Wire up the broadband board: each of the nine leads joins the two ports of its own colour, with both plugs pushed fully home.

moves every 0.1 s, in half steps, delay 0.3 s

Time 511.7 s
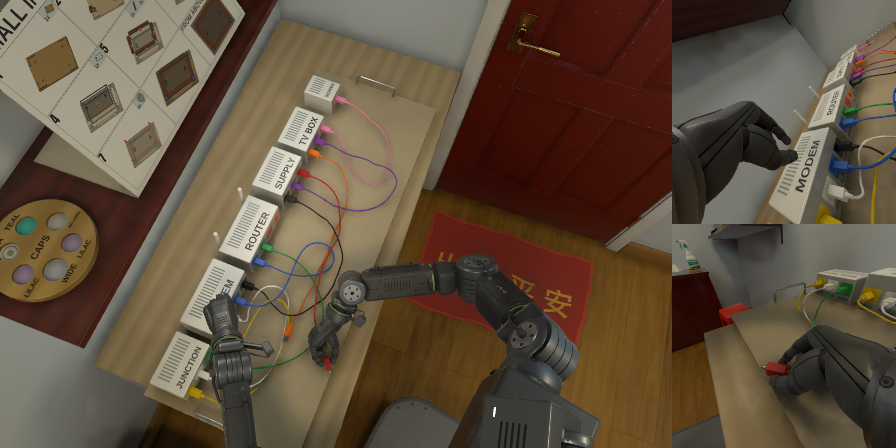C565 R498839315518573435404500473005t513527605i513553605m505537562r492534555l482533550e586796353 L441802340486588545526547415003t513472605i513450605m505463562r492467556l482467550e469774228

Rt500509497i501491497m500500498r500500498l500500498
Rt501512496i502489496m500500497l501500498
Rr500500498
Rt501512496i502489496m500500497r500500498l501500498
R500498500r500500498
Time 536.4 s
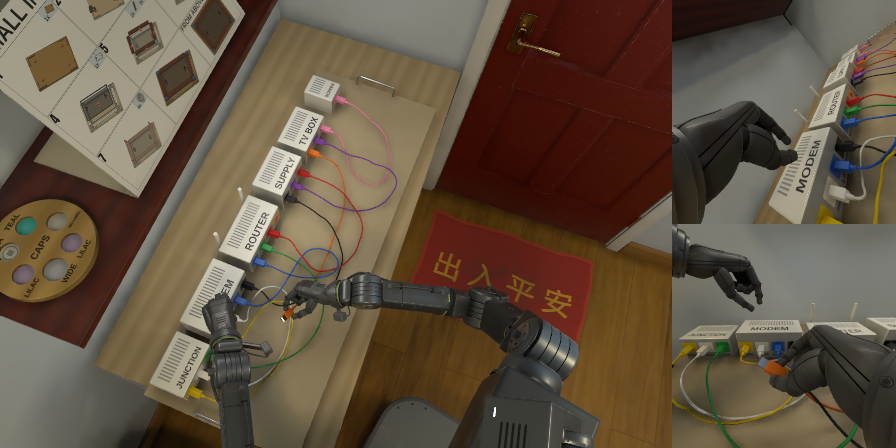C565 R477814341442571461431482570005t513526604i514552605m506537555r492535549l482535545e591809337 L441802341486588545526547416003t512472605i513450605m505463562r492467556l482467550e468771228

Rr500500499
R502498498
hold
hold
hold
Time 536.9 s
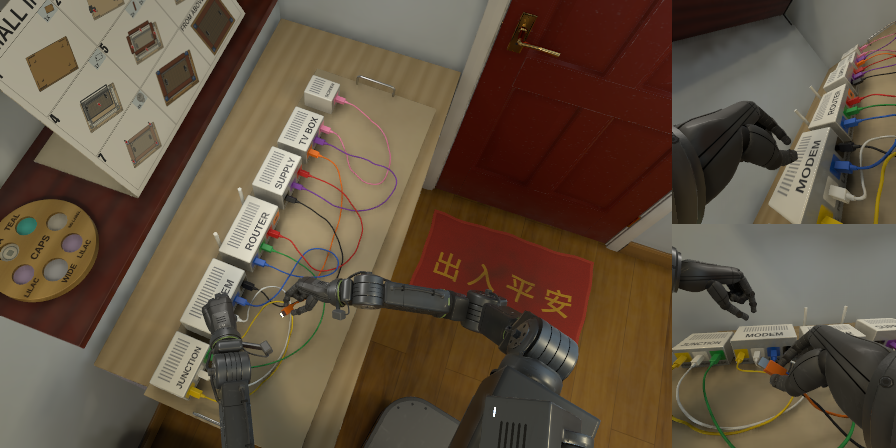C565 R477812342441571461433483572005t513527604i514552605m506538553r492536547l482535543e591809336 L441802341486588545526547416003t512472605i513450605m505463562r492467556l482467550e468771228

hold
R509496519500508500500 L492500502
R519496545498516500500 L483502509
R528496572496526500500 L471504516
R533496592496534500500e516498505 L465512520
R536496604494540500500 L461522522
R536498606494544500500t501509498 L461534520
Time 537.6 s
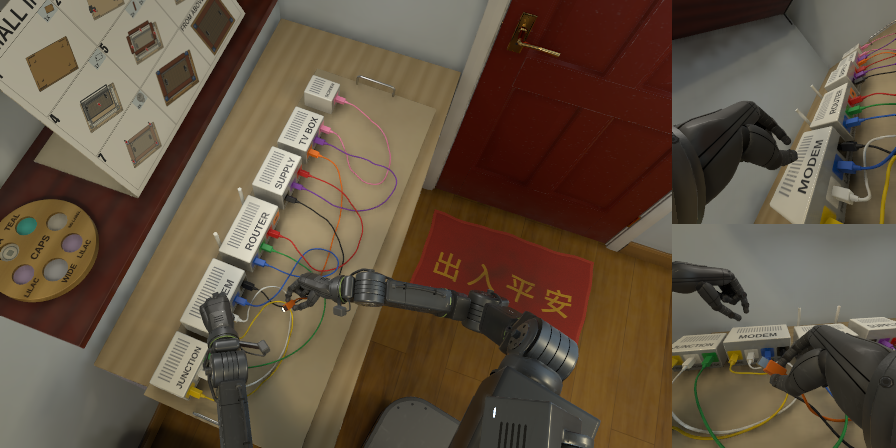C565 R479812348438570465438484577005t513527604i514552605m506538553r492536547l482535543e592809336 L438803342486588545526547416003t512472605i513450605m505463562r492467556l482467550e468770230

R532500604494546498500t501510497i501489496 L465544516
R528502597494548498500 L473550514
R523504589494548498500 L483552509500498500500
R519508581494548500500 L490550505
R514510573494548500500 L496542500
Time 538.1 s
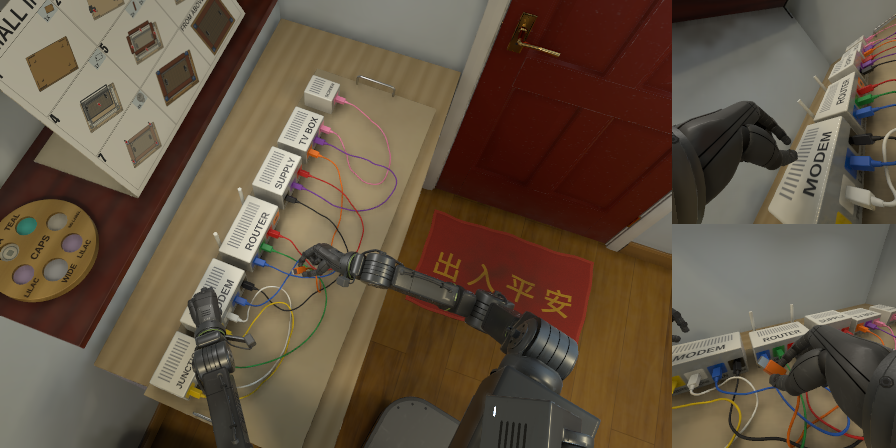C565 R485812370430569482464488593005t514527604i513551605m506538553r492536547l482535543e593810335 L430810347487588545526547416003t512472605i513450605m505463562r492467556l482467550e471768240

R510514566494548500500 L500536498
R505516558494548498500 L502528496
R499520552492548498500e439500478 L502524496
R493526549492548498500e441496489 L502520498t500506501
R489530547492548498500e446490501 Lt500509502
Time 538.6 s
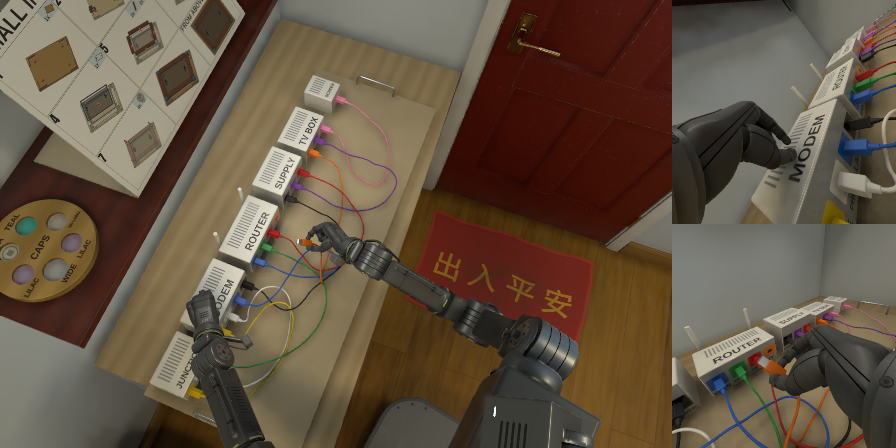C565 R488814386428569503497493600005t514527604i513551605m506538553r492536547l482535543e585812329 L428818347487588545526547416000t513467603i513450605m505463562r492467556l482467550e476773246

R486534541494546498500e450486509 Lt499513503
R484534537494542498500e455482515 L504512502t499516505
R482538533496534500500e463478522 Lt498518505
R480542531498524500500e470478528 Lt498520506
R480542527t499509497i501492497e475480523 Lt498522506
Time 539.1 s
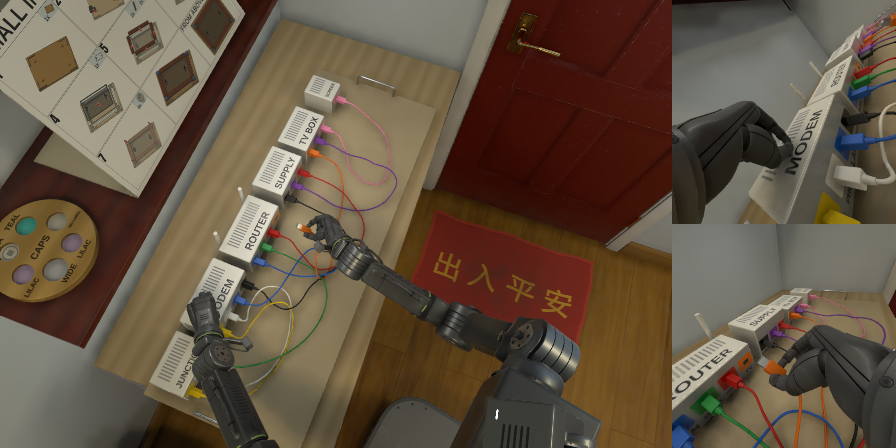C565 R487820396432570522529499596005t514527604i513551605m506538553r492536547l482535543e574810329 L428819347486588546526548416000t514462601i513450605m505463562r492467556l482467550e477774247

R481538523t499510497i501491497 Lt498524506
R487528515t500511497i502490497 Lt499526505
Lt499528505
Rt500507498i501493498 Lt499530504
Rt499503499i500496499m500499501r500500501 Lt499531504
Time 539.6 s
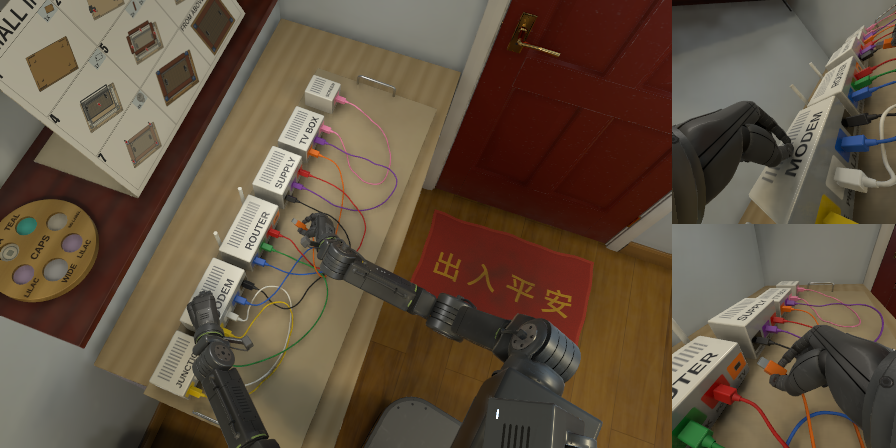C565 R483828402435570528539500592005t514527604i513551605m506538553r492536547l482535543e569806333 L428819348486588546526548416000t513463602i513450605m505463562r492467556l482467550e477774247

Rm500499502l501499501 Lt499533504
Rr500499502l501499502 Lt499534504
Rt500505499m500500502 Lt499535503
Lt499536503
R496502500 Lt498537502
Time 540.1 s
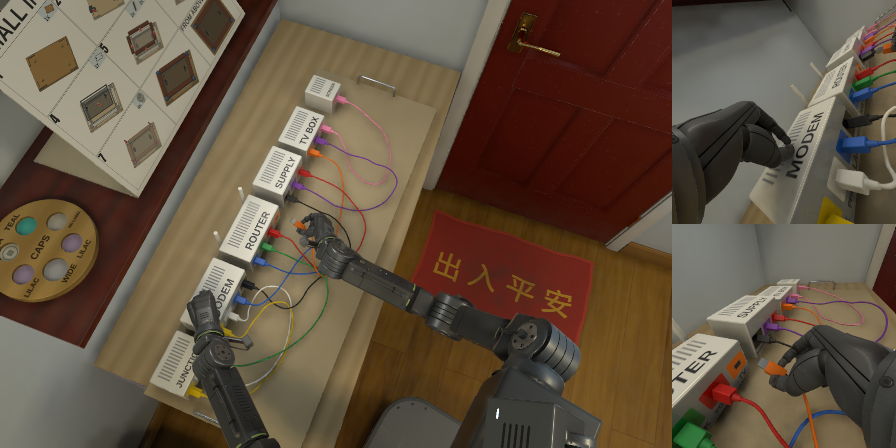C565 R483829402435570528539500592005t513526604i513552605m506537554r492536548l482534544e569806333 L428818348486588546526548416000t513465603i513450605m505463562r492467556l482467550e477774247

Lt498537502
Lt498537502
hold
hold
Lt498537502
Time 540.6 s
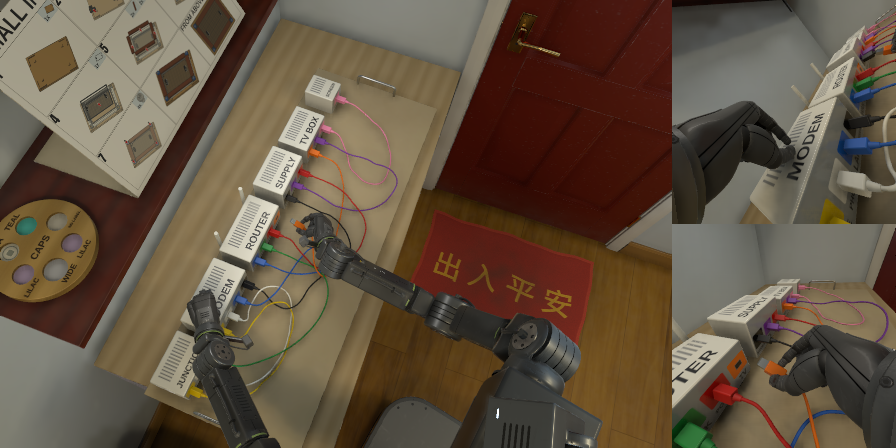C565 R482829402435570528539500592005t514526605i513552605m506537555r492535549l482534545e569806333 L428818348486588546526548416000t513467603i513450605m505463562r492467556l482467550e477774247

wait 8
Lt496536501
hold
Lt495536501
L502520494
hold
hold
